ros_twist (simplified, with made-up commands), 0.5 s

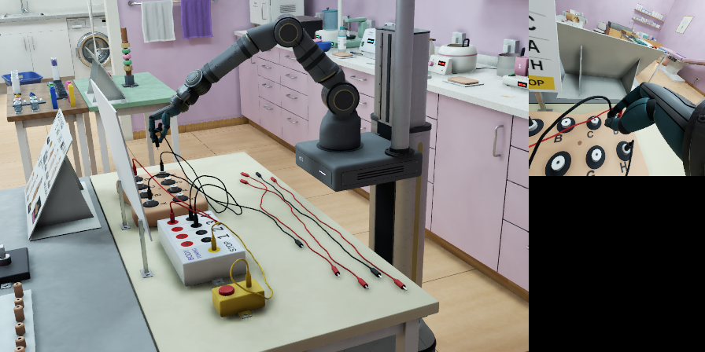R 620 -124 952, 30 37 -88, 83 -55 4, 2, tips 13 29 104, 13 48 106, 6 38 53. Base. Camera 937 1651 1456, -33 -88 -34, -93 36 -4

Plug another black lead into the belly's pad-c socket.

twist: {linear: {x: 0.088, y: 0.013, z: -0.083}, angular: {x: 0.17, y: -0.07, z: -0.09}}
gripper: {position: 0.000}
thumb: {thumb_x: 0.000, thumb_y: 0.000, thumb_z: 0.000}
index: {index_x: 0.000, index_y: 0.000, index_z: 0.000}
middle: {middle_x: 0.000, middle_y: 0.000, middle_z: 0.000}
cmd_vel: {linear: {x: 0.000, y: 0.000}, angular: {z: 0.000}}
